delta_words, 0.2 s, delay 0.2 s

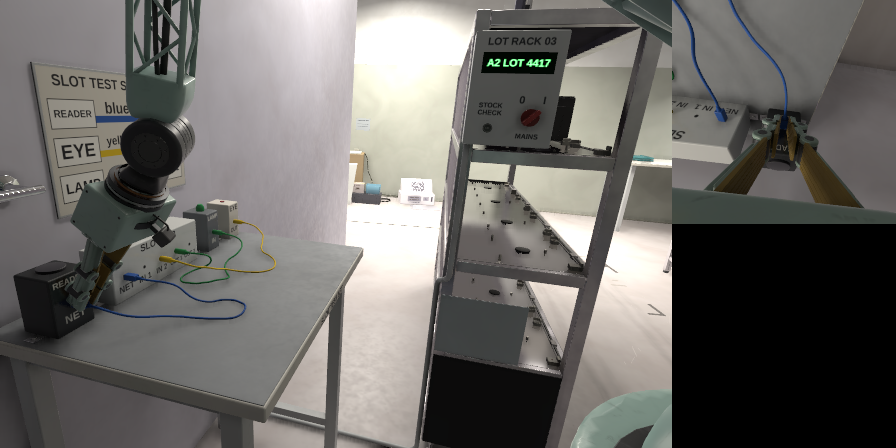R -441 340 632, -54 83 14, -26 -1 -97, 14. Base. Camera 418, 1 29 96, 100 -4 0

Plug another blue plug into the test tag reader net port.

R left 8 down 1 away 2 tipaway 0 close 14 B500500500
